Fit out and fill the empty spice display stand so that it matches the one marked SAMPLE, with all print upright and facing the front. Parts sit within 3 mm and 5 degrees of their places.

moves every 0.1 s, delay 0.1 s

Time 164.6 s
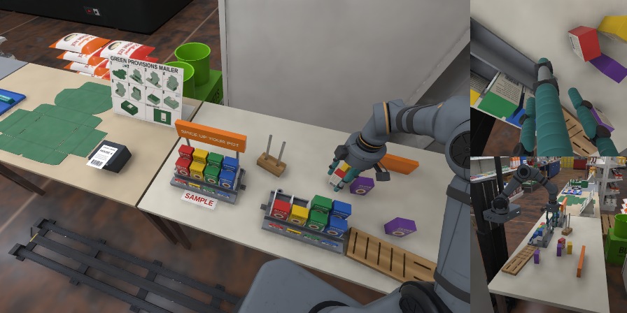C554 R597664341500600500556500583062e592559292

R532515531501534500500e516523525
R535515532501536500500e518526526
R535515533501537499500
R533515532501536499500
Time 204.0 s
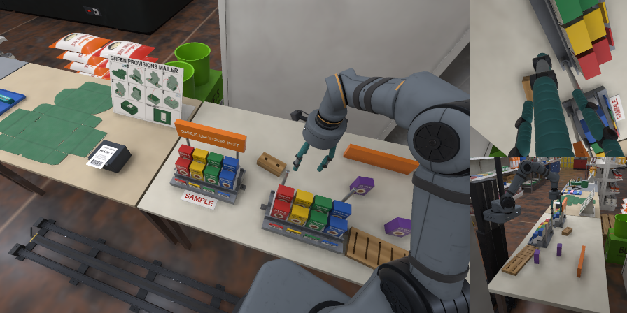C554 R568648348501600504503504400080e578553292

R552517516503474497500
R552517515502473496500
R552516515502473496500
R552516515503474496500
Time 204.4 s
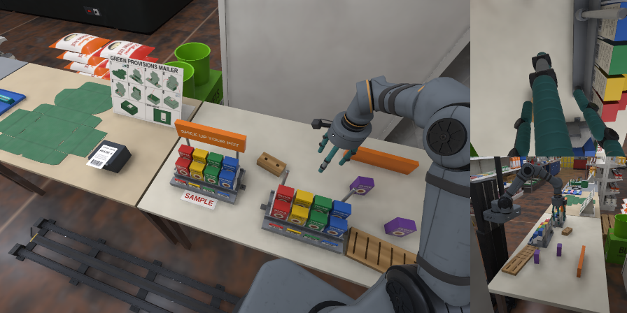C554 R591656354503600508541506409080e588558296

R553517515503474496500
R553517515502473495500
R552517515502473495500
R552516516502474495500
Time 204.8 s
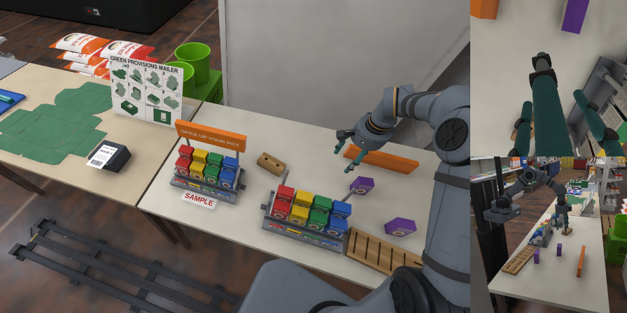C554 R613663360504599512574505432080e599565301

R552516515503474494500
R552517515503474494500
R552517515502474494500
R551516516501474493500
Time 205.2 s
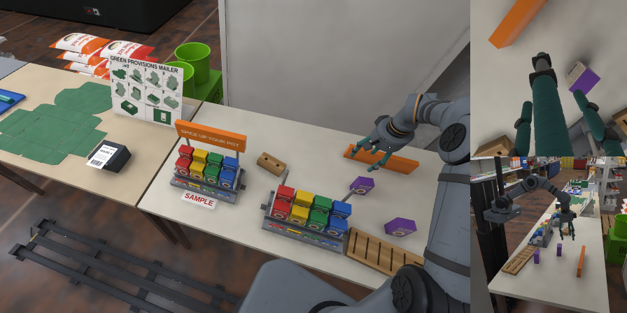C554 R636670366506598517594500465080e611576305

R547515515502476493500
R542513513502479494500
R535511511502483495500
R528509510501486495500
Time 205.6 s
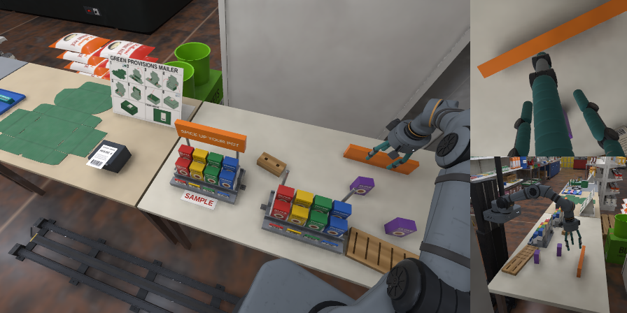C554 R656676371508598520600492499080e621589309

R519506508501490496500
R512503505501494497500
R506501502
hold
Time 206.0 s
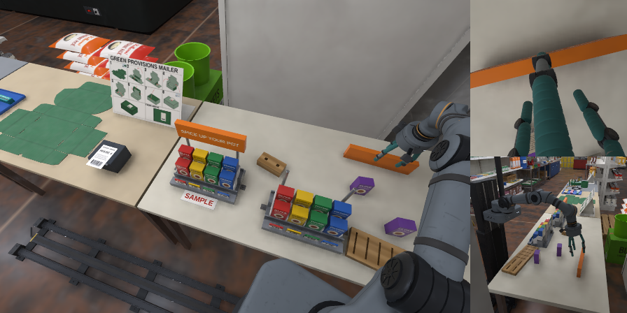C554 R663679373509597522599488512080e623594310

R500500501500500500500
hold
hold
R499506503
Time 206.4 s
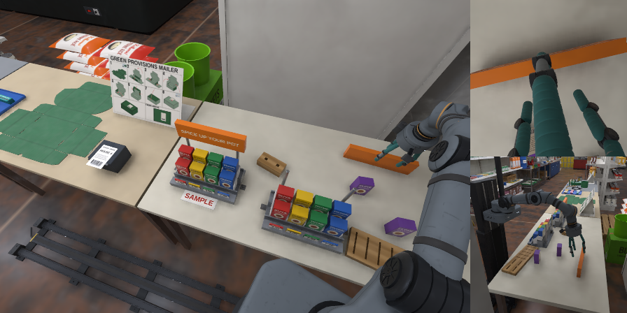C554 R663679374509597522598488512080e623594311

R498512507501500500500
R499519508
R501520507
R502518505
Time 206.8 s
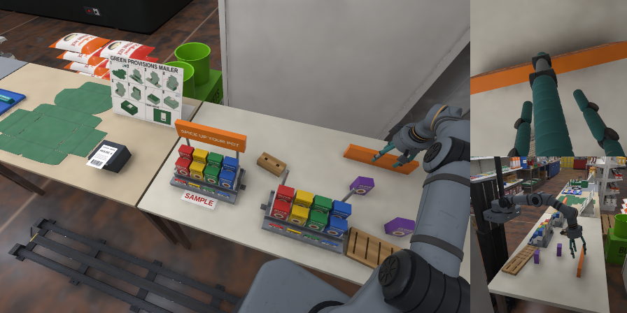C554 R663685376509597523599488512080e623600313

R502514504500499500460
R501509502500500500460
R500504501500500499460
R500500500500500499460
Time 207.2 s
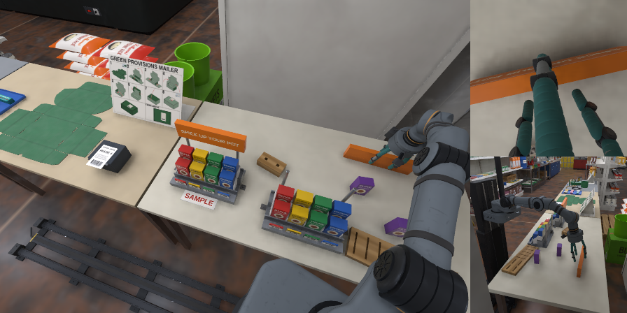C554 R663690377509597523599488512067e623605314

R501500500500500500464
hold
hold
hold
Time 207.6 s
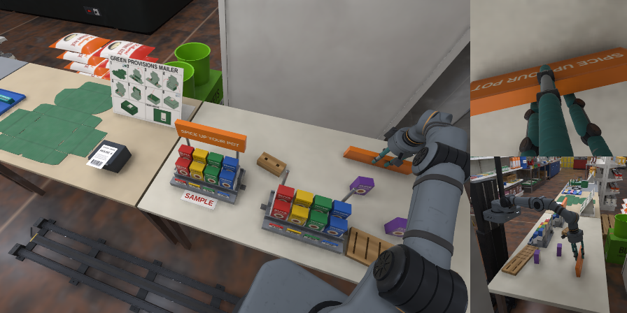C554 R664690377509597523598488513037e623605315

hold
R500498500
R500495500
R500492500
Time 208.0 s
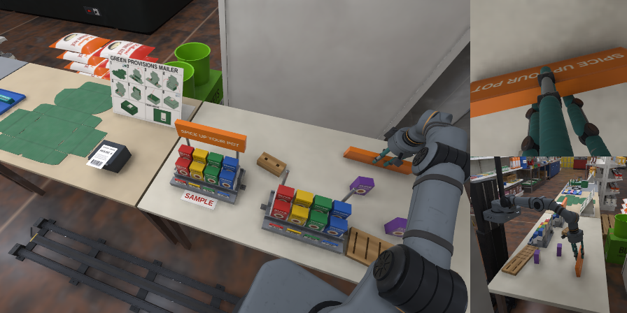C554 R664689377509597522598488513035e623604314

R499489499
R496483498500503501500e499488495
R492476496500508502500
R484470491501516504500
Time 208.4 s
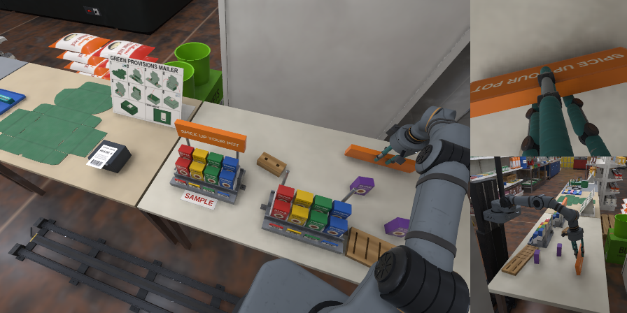C554 R662684377509597522599488509035e622599313

R476466487500523506500
R469462484500528508500
R467460483500531509500
R466459482499532508500
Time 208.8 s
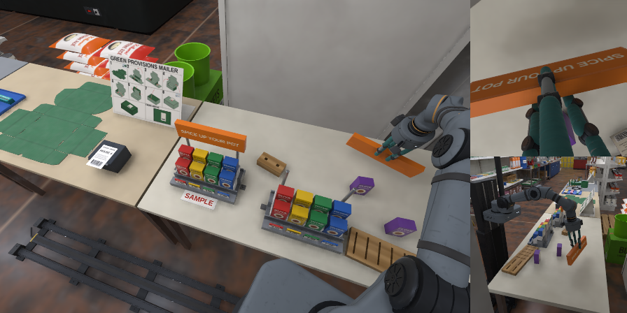C554 R652669372509597521596497474035e616580306

R466459482499532508500
R466459483499533508500
R467459483499533508500
R466459483499532507500
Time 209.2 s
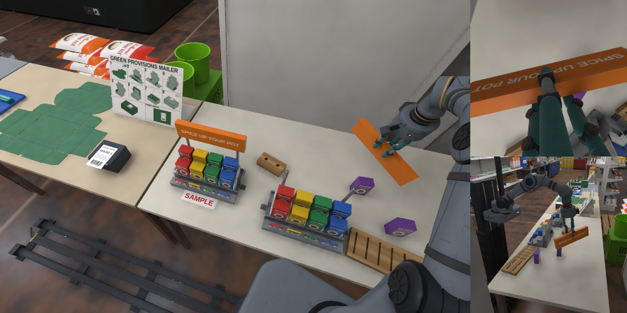C554 R638651365507598517572507431035e607565299

R466460482499533507500
R464462482498534507500
R463467482498535506500
R462479481498537506500
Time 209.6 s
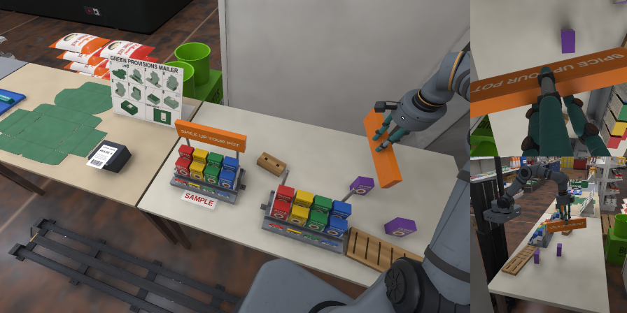C554 R623634357505599514530512405035e598554292

R461491480498538506500
R461499480498538506500
R461502481498538505500
R461503481498538505500
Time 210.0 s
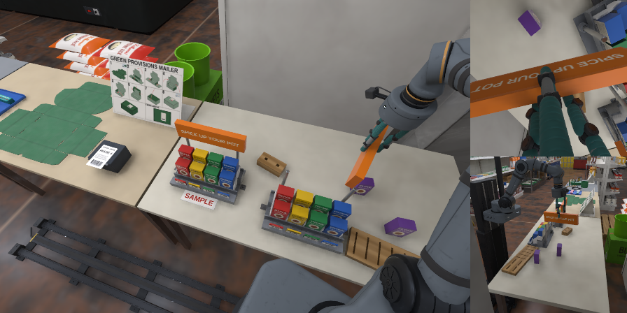C554 R606631349504599510473510404035e590548285

R460503480497538505500
R461503480497538504500
R463503480497538503500e488495490
R465502482498535503500
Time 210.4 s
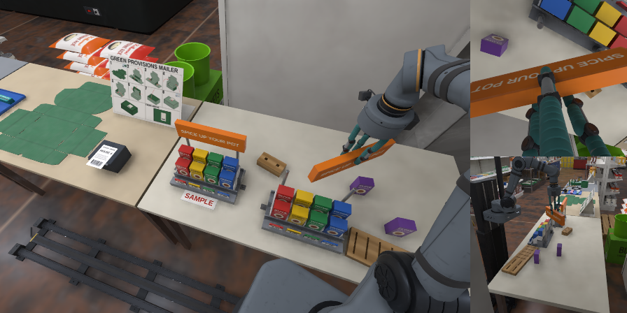C554 R589633341502600505425505433035e583545280

R470502483498531502500
R475502487498525502500
R480502490498519502500
R486501493498514501500
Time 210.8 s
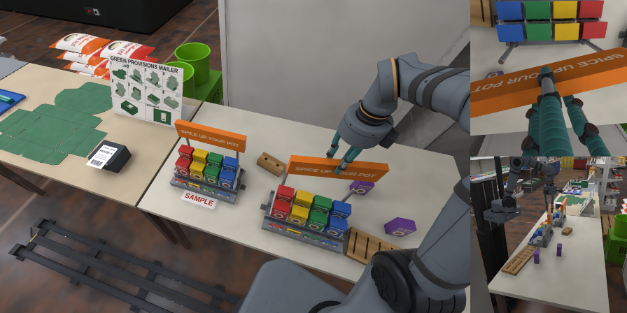C554 R577634334501600502405501470035e579543277

R491500495499509501500
hold
R499500499499501500500
R500499500
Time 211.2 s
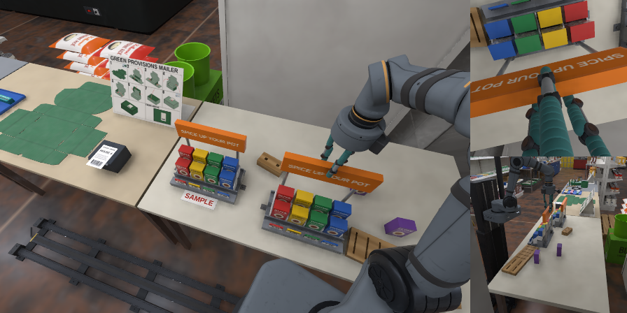C554 R574634333500600501402500481035e578543277

R500499501500500500500
hold
hold
R500501500
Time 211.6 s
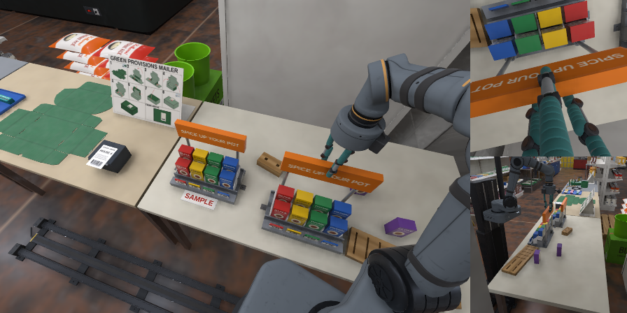C554 R574634333500600500402500481035e578543277

R499503502
R499505503
R500505503
R500505502
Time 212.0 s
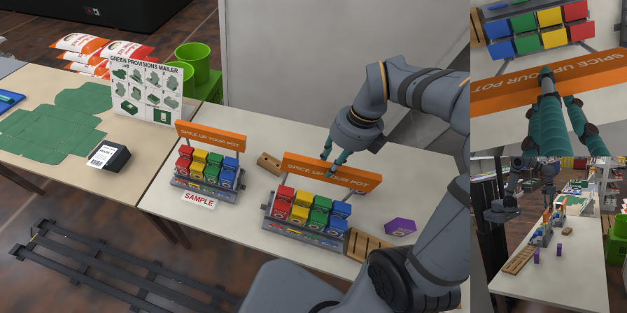C554 R574635334500600500402500481035e578544278

R500505502
R500505503
R500504503
R500503502
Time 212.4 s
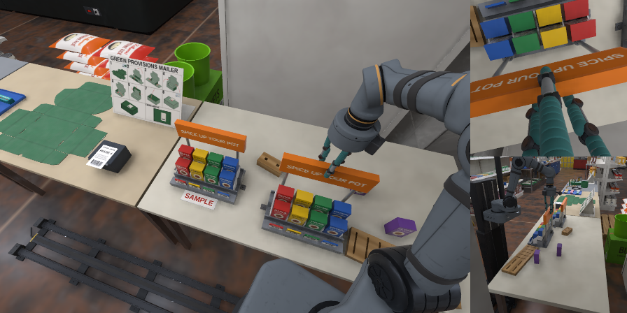C554 R574638335500600500402500481035e578544280

R500503500
R500504500499500501500
R500505500
R500505500
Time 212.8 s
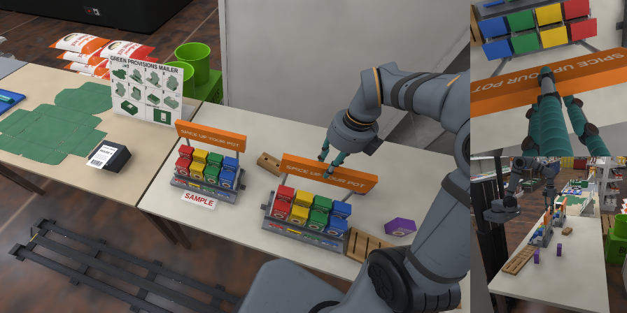C554 R574639335499600500402499481035e578545282

R500505500
R500505499
R500506499
R500505500
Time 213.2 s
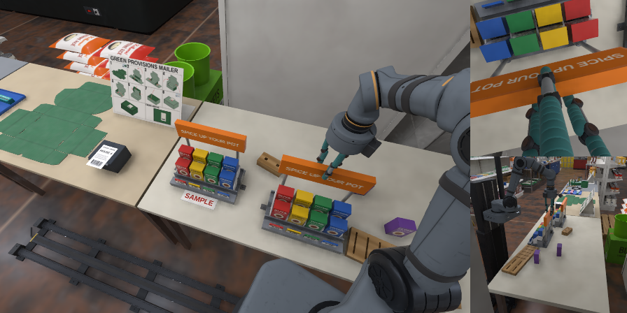C554 R574642335499600499402499481035e578545282

R500505500
R500505500
R500506500
R500506500
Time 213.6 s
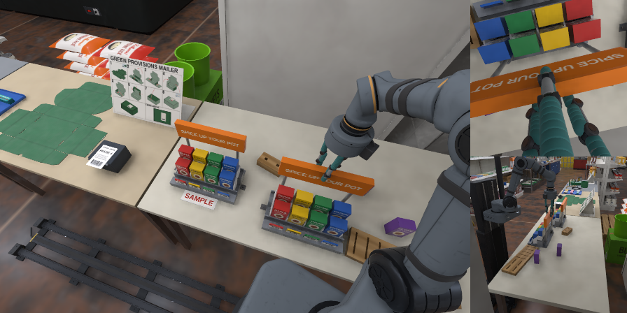C554 R574644335499600500402499481035e578545283

R500505500
R500504500
R500504500
R500503500
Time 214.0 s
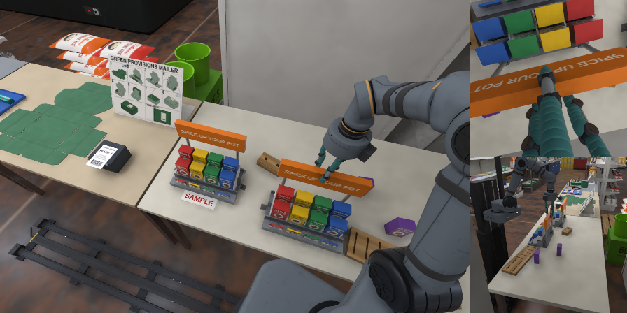C554 R574647335499600499402499481035e578546284

hold
hold
R500501500500500500518
hold
hold
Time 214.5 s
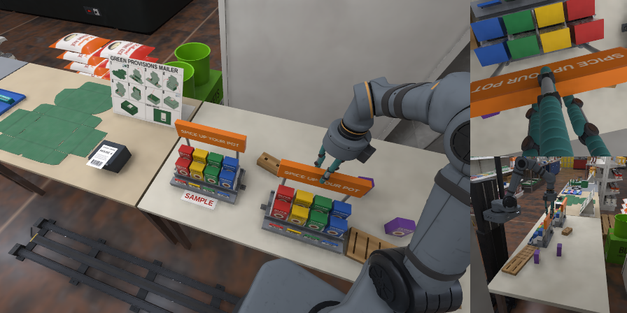C554 R574647335499600500402499481038e578546284

hold
hold
hold
hold
hold
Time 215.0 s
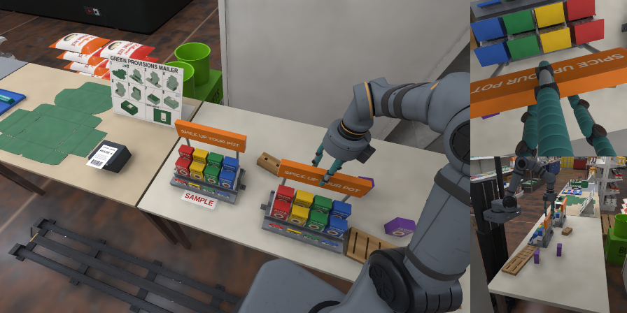C554 R574647335499600500402499481054e578546284

R500493500
R500484499
R500473498
R498466495500500499536
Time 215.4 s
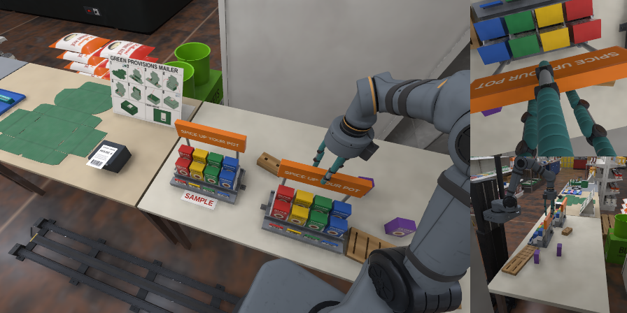C554 R574641335499600500402499481053e578544281

R495466485
R492470476
R491476473
R492481476
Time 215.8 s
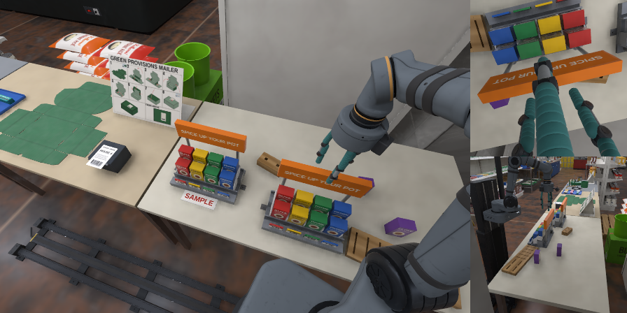C554 R571628326500600501402500481073e578541270

R494487483
R496492489
R498497494
R499499498
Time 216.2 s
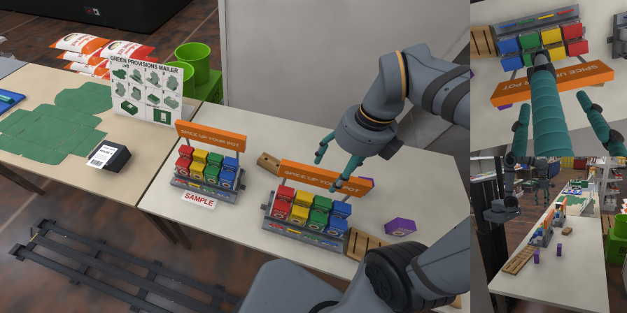C554 R569624321500600500402500481089e578541264

hold
hold
hold
hold
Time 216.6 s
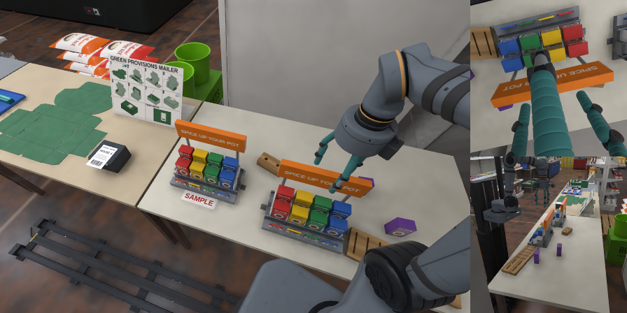C554 R569624321500600499402500481090e578541264

hold
hold
hold
hold
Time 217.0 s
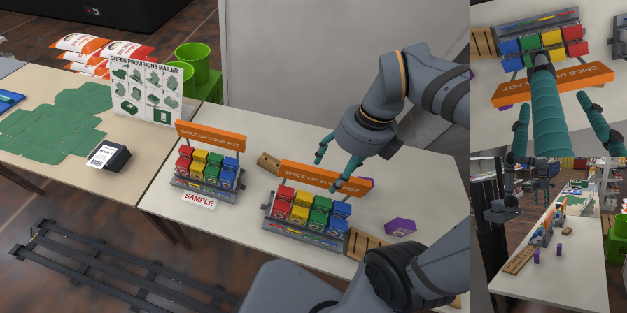C554 R569624321500600499402500481089e578541264

hold
hold
hold
hold
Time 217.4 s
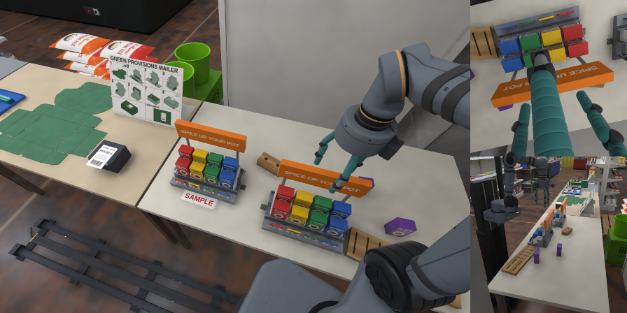C554 R569624321500600499402500481090e578541264

done
